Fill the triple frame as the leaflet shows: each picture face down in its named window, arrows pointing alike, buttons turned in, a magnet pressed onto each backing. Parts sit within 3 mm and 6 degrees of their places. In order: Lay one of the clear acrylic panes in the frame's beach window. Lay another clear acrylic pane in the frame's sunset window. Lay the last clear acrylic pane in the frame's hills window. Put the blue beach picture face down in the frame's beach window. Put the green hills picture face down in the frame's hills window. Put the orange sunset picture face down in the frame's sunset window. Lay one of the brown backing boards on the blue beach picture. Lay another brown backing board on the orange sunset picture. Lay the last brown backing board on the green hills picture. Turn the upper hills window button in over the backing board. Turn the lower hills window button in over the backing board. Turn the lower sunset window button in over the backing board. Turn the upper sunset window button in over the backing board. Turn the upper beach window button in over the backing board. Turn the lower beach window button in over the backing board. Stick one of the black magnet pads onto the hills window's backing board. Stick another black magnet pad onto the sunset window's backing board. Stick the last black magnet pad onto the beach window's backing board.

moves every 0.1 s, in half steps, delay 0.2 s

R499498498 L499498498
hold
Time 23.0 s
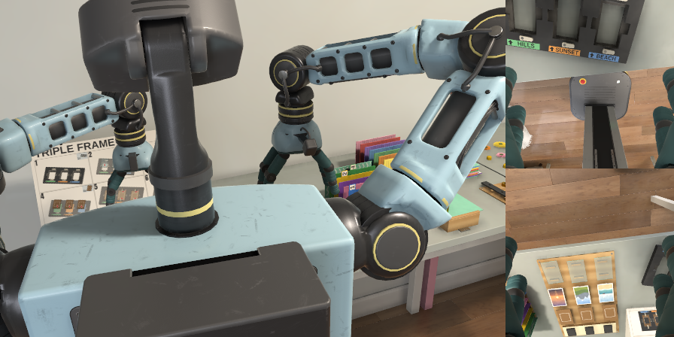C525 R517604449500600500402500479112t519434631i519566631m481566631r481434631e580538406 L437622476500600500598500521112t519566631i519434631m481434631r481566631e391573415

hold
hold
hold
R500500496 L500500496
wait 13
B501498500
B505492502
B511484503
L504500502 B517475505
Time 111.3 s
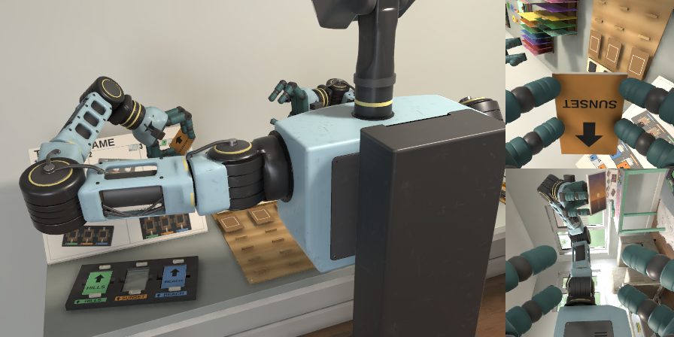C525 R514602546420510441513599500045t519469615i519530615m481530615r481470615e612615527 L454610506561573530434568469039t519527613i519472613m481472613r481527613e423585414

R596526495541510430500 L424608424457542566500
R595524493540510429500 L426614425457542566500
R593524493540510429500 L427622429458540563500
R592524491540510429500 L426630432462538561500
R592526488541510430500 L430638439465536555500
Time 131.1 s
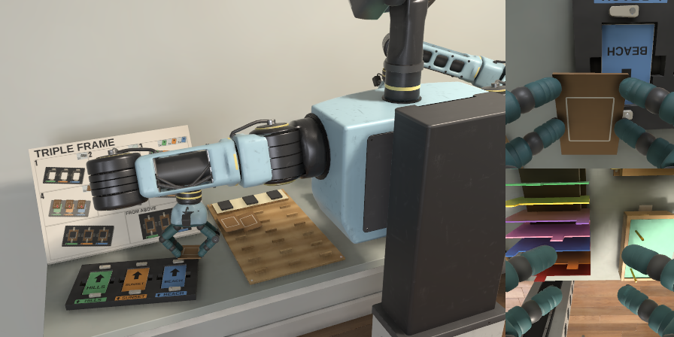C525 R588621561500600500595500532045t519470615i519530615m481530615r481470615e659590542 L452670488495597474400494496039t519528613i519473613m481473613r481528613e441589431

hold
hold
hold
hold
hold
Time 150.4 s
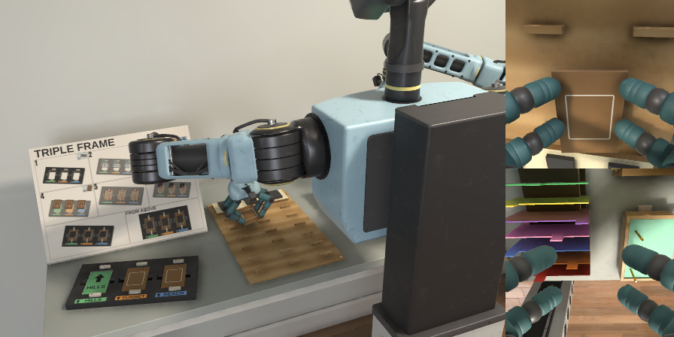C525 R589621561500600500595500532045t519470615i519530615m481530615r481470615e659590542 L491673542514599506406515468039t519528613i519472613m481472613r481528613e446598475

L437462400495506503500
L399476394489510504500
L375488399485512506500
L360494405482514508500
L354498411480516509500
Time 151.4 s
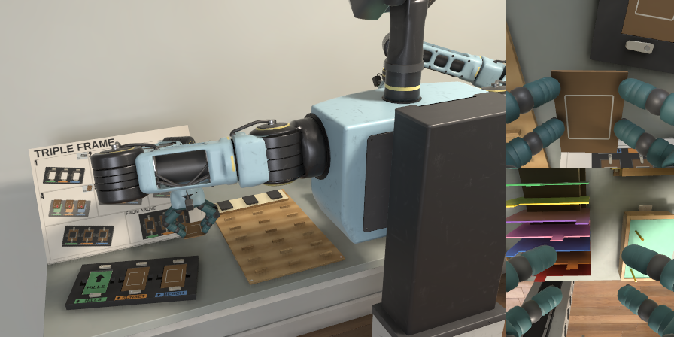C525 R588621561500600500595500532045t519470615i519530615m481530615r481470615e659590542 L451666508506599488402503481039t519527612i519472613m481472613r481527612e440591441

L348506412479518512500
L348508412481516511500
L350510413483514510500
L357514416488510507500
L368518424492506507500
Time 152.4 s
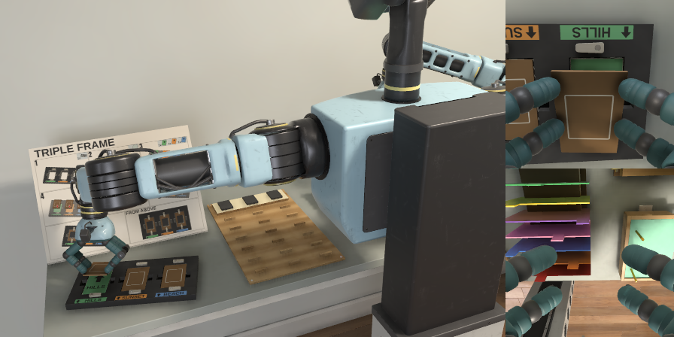C525 R588621561500600500595500532045t519470615i519530615m481530615r481470615e659590542 L402671481496596472400494496039t519527612i519472613m481472613r481527612e441590435

hold
Lm500506497
hold
L502500499503500501500
L501512497513500499500
L501524497525500499500
L501530495530500499500
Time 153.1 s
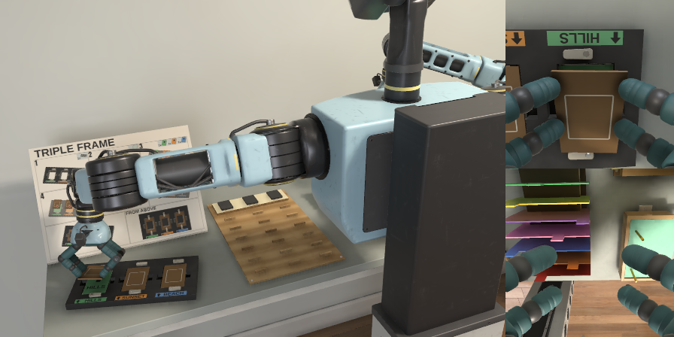C525 R588621561500600500595500532045t519470615i519530615m481530615r481470615e659590542 L401672480495596472400493496039t519527612i519472613m481472613r481527612e441590435

L502528496530500499500
L502522496522500499500
L504514500515500498500
L503508501510500494500
L503506501510498490500
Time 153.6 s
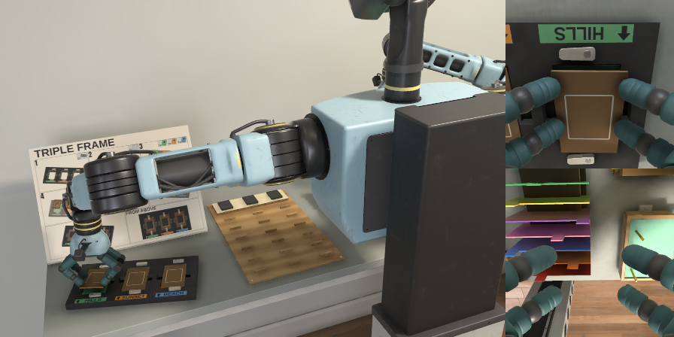C525 R588621561500600500595500532045t519470615i519530615m481530615r481470615e659590542 L401677480495599488400495495039t519527612i519472613m481472613r481527612e442589429

L502504499507498489500
L502502499507500492500
hold
hold
hold
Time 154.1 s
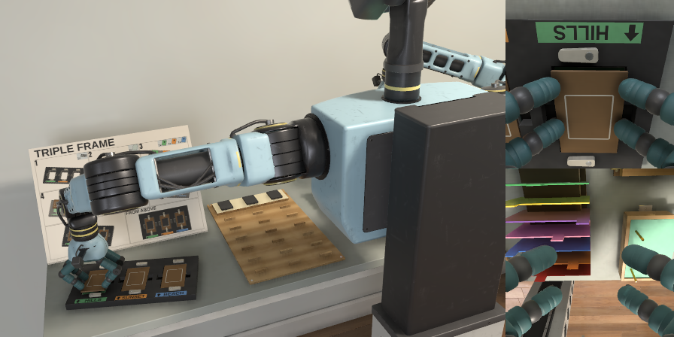C525 R588621561500600500595500532045t519470615i519530615m481530615r481470615e659590542 L401679480501600495400501495039t519527612i519472613m481472613r481527612e442589429

hold
Li500503500m500505498r500496499
Lt500499500i500501500m500502500r500499500
Lt500501501i500499501m500498501r500501501
Lt500502502i500496503m500496503r500503503
hold
Lt500503502i500498501m500499501r500502501
Lt500502501r500501500
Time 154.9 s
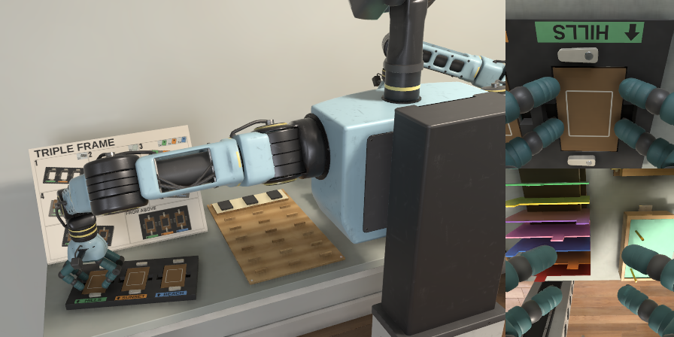C525 R588621561500600500595500532045t519470615i519530615m481530615r481470615e659590542 L401679480502600495400502495041t519528613i519471614m481471614r481528613e442589429

L502496499m500500499
L502492499
L502488499
L502482499
L502478499
L503474498
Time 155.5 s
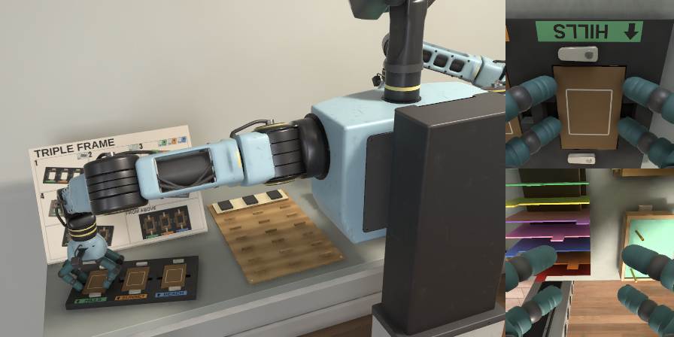C525 R588621561500600500595500532045t519470615i519530615m481530615r481470615e659590542 L401678481502600495400502495045t519531614i519469615m481469614r481530615e442588429

L503480498
hold
hold
hold
hold
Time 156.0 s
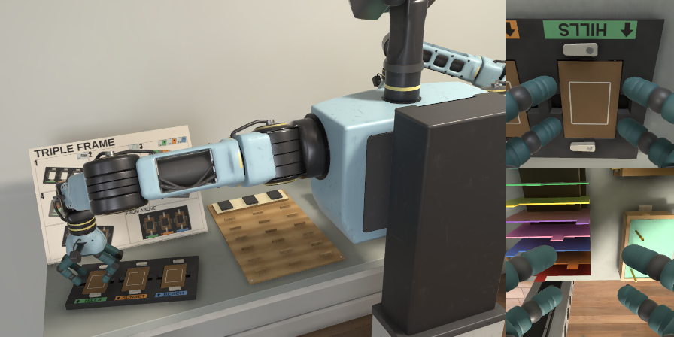C525 R588621561500600500595500532045t519470615i519530615m481530615r481470615e659590542 L401674480502600495400501495045t519531614i519469615m481469614r481530615e442588427

L497492506497500502500t500510511i500488514m500487514r500513514
L492486514495500503500t500514516i500484516m500484516r500516516
L485482530488500507500m500486514
L477482541483500510500r500508507
L473484550476500511500t500504503
L471488554476500511500i500499501m500499501r500501501
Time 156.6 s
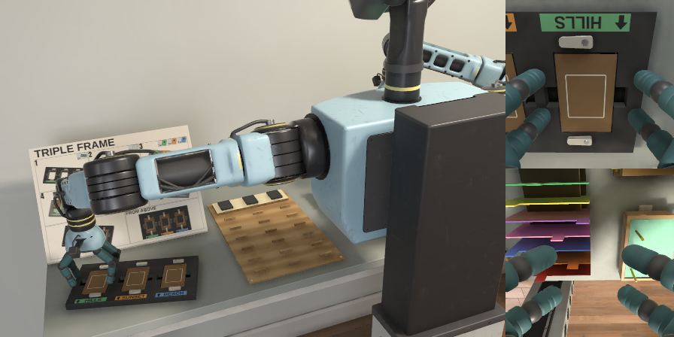C525 R588621561500600500595500532045t519470615i519530615m481530615r481470615e659590542 L400673482501600493400500495071t519543629i519456629m481456628r481544629e442588430

L469494555480500509500
L471498554486500508500
L475504545
L484508532
L495506515
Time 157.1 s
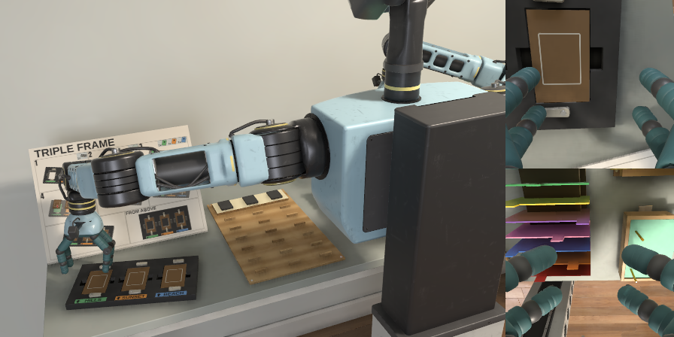C525 R588621561500600500595500532045t519470615i519530615m481530615r481470615e659590542 L393671492495598479400494495078t519547631i519453631m481453631r481547631e440593445

L507504500
L514500485
L517498477
L512498470
L505498465
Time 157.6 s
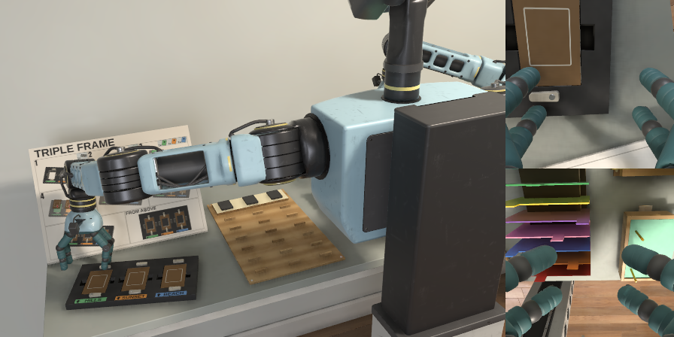C525 R588621561500600500595500532045t519470615i519530615m481530615r481470615e659590542 L392673495493597478400492496078t519547631i519453631m481453631r481547631e440595448

L497498467
L491498473
L491498480
L490500487
hold
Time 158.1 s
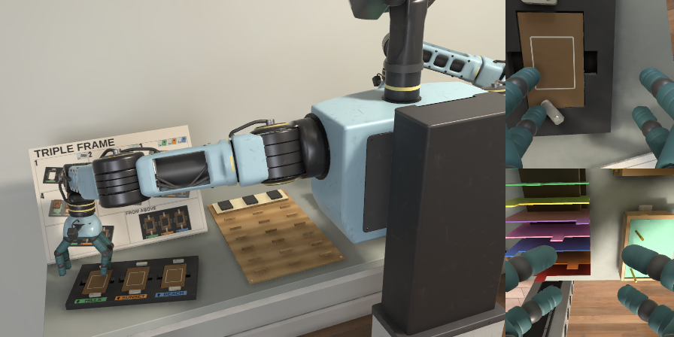C525 R588621561500600500595500532045t519470615i519530615m481530615r481470615e659590542 L392673490493597478400492495078t519547631i519453631m481453631r481547631e440593444

hold
hold
L502498499
hold
Lm500500501
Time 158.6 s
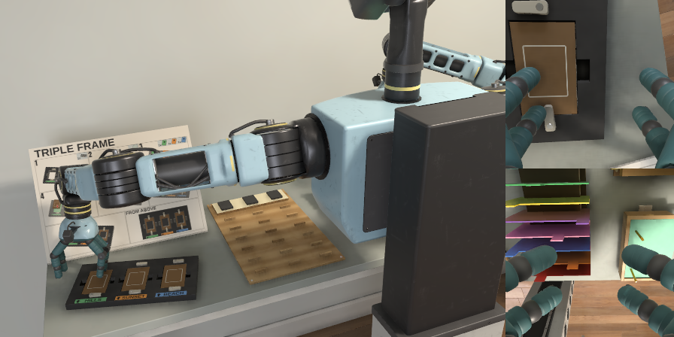C525 R588621561500600500595500532045t519470615i519530615m481530615r481470615e659590542 L391673488493597478400492495078t519547631i519453631m481453631r481547631e440594444

L503496498
L506492499
L511488491m500501500
L512486461
L509488423
L506492386
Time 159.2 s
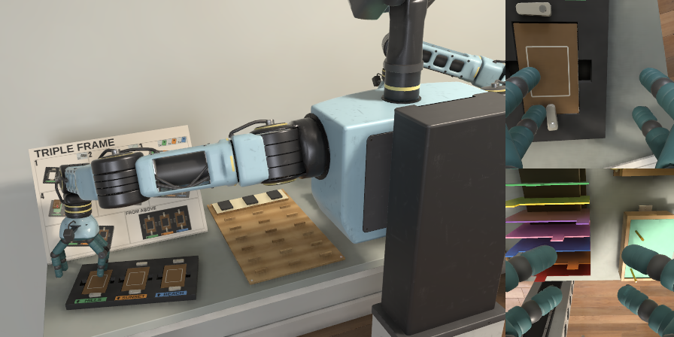C525 R588621561500600500595500532045t519470615i519530615m481530615r481470615e659590542 L392672487493597478400492496078t519547631i519453631m481453632r481547631e440593442

L504498371
L504506380
L506510406
L508510447
L513506479
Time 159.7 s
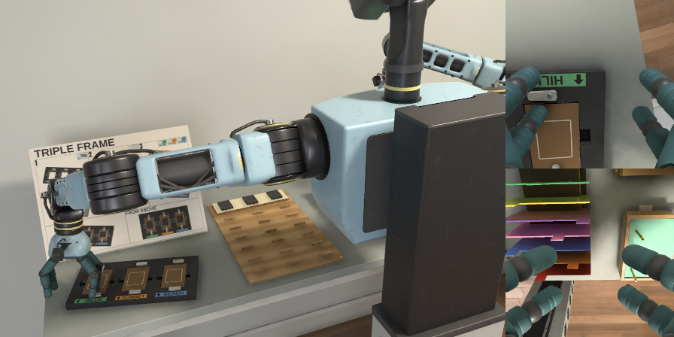C525 R588621561500600500595500532045t519470615i519530615m481530615r481470615e659590542 L393672466493597478400492495078t519547631i519453631m481453631r481547631e443586426

L515504505
L515498522
L508498530
L501498534
L494498529m500499500
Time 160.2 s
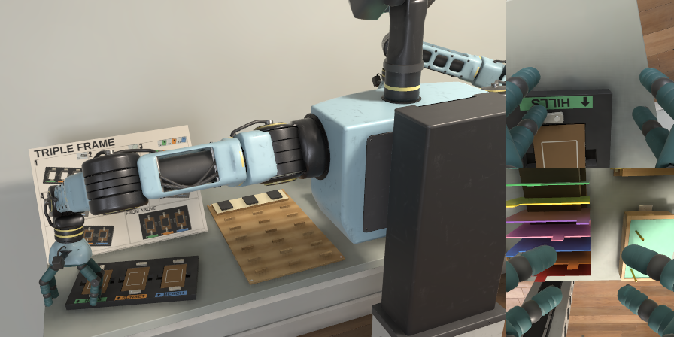C525 R588621561500600500595500532045t519470615i519530615m481530615r481470615e659590542 L395673465493597478400492496078t519547631i519453631m481453631r481547631e443586425

L489498525
L488498516
L490498510
hold
hold
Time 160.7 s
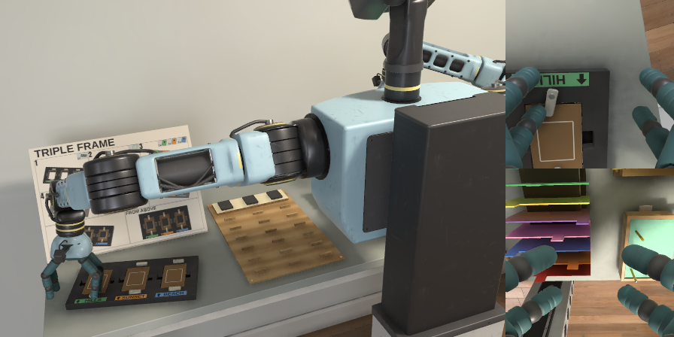C525 R588621561500600500595500532045t519470615i519530615m481530615r481470615e659590542 L393673470494597478400492496078t519547631i519453631m481453631r481547631e442588428

hold
hold
hold
L506492499
L517488497
L541486488
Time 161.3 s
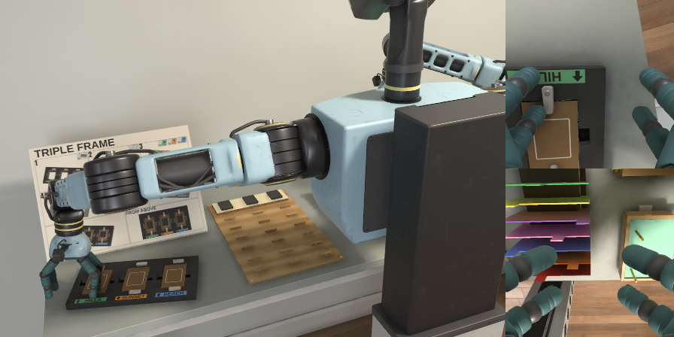C525 R588621561500600500595500532045t519470615i519530615m481530615r481470615e659590542 L392673471493597478400492495078t519547631i519453631m481452631r481547631e442588429

L572488477e516480447
L597492467e524476433
L609498465
L599506468
L582512474
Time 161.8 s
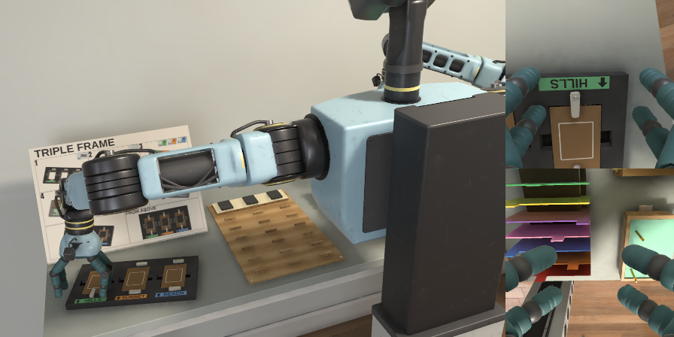C525 R588621561500600500595500532045t519470615i519530615m481530615r481470615e659590542 L403671467492597478400491496078t519547631i519453631m481452631r481547631e445584420

L557510488
L537506500
L524502514
L517500522
L510500529
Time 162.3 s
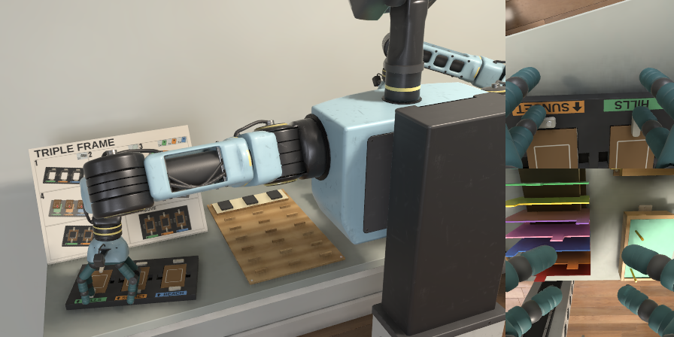C525 R588621561500600500595500532045t519470615i519530615m481530615r481470615e658590542 L416672464493597478400492495078t519547631i519453631m481452631r481547631e447582415

L502498531
L494498529m500501500
L489498525
L487498517
L490498510
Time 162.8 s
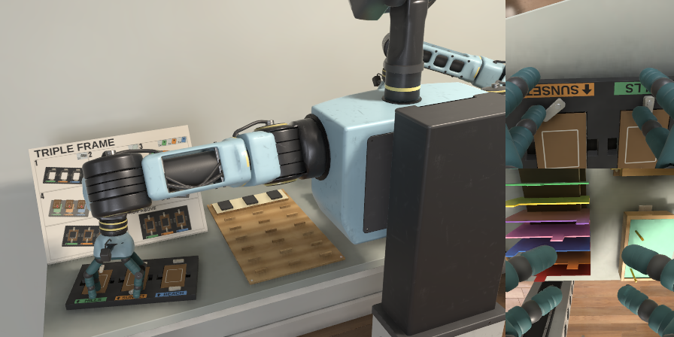C525 R588621561500600500595500532045t519470615i519530615m481530615r481470615e658590542 L417673470493597477400492495078t519547631i519453631m481453631r481547631e445584419

hold
L498500501
hold
hold
hold
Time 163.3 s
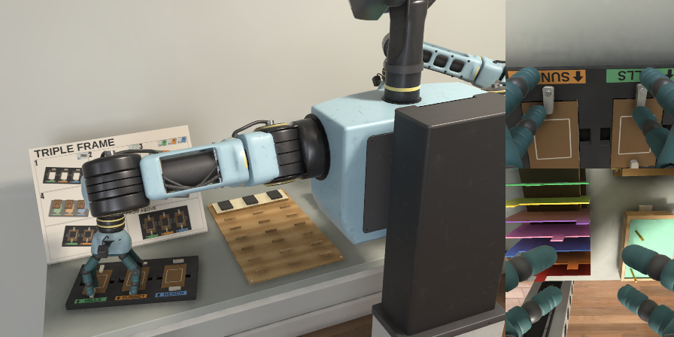C525 R588621561500600500595500532045t519470615i519530615m481530615r481470615e659590542 L415673472493597478400492495078t519547631i519453631m481453631r481547631e445585421

hold
L506492499
L510488506
L508486537
L502488575
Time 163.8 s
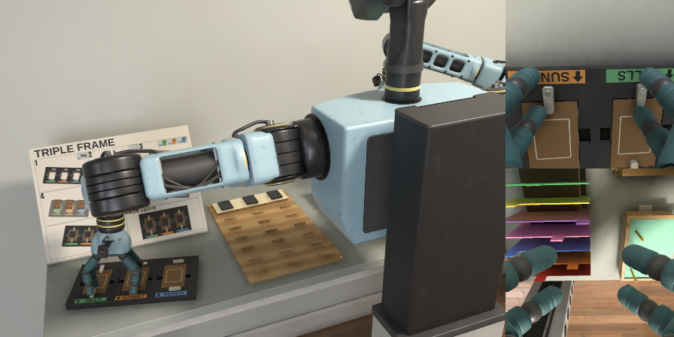C525 R588621561500600500595500532045t519470615i519530615m481530615r481470615e659590542 L415672472493597478400492495078t519547631i519453631m481453631r481547631e445585421

L492492611
L490498626
L491506616
L496510593
L503510554
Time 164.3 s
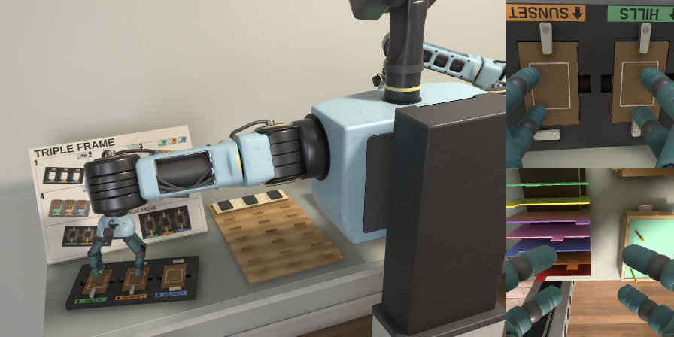C525 R588621561500600500595500532045t519470615i519530615m481530615r481470615e658590542 L414671488494597477400493495078t519547631i519453631m481453631r481547631e441589431

L511506519
L517502493
L517498477
L511498468
L505498465
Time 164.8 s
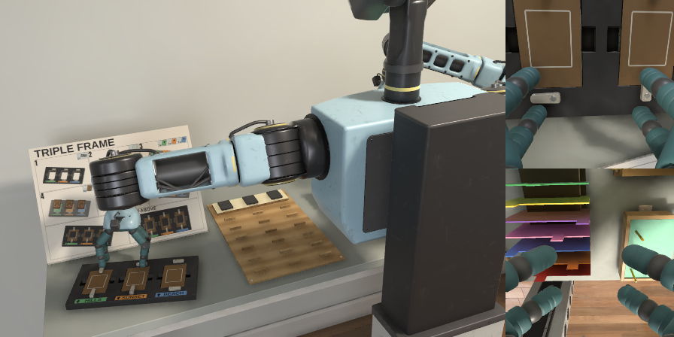C525 R588621561500600500595500532045t519470615i519530615m481530615r481470615e659590542 L415673497493597478400492495078t519547631i519453631m481453631r481547631e440593440

L497500467
L492500474500502500500
L489500481
L490498487
Lm500499500
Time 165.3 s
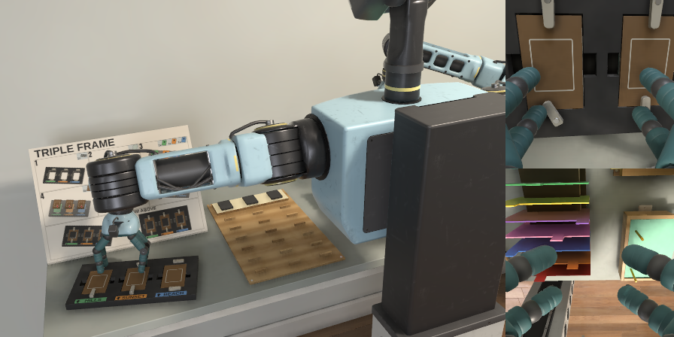C525 R588621561500600500595500532045t519470615i519530615m481530615r481470615e659590542 L415673491493597478400492496078t519547631i519453631m481453631r481547631e441591435

L497498495
hold
hold
Lm500501500
hold
L503498498
